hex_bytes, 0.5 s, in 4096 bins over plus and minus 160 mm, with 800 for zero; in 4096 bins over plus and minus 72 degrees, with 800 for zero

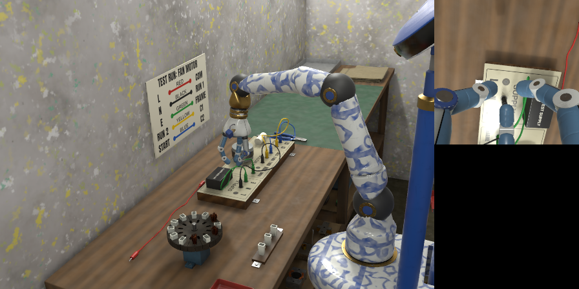R 16 686 1392, -13 98 -12, -66 0 75, 25, tips 0 -20 146, 18 11 147, -18 10 147. Base. Camera 866, -2 41 91, 100 6 0

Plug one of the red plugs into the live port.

E208929399868CFA86D2A800800800800800800800800800800800800
